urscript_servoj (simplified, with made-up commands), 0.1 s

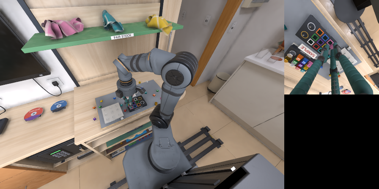R joints 24 -57 -9 121 -22 81 -82, 387 59 67, 0 1 -100, -100 -4 0, 18. Torso joints 609. Base. Head -24 48. Camera 12 136 581, 61 -28 -74, -41 -91 0
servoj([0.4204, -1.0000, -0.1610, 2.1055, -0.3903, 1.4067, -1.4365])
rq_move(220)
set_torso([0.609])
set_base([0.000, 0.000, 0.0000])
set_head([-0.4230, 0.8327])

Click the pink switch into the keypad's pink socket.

servoj([0.4363, -0.9943, -0.1609, 2.1188, -0.3958, 1.3949, -1.4464])
rq_move(234)
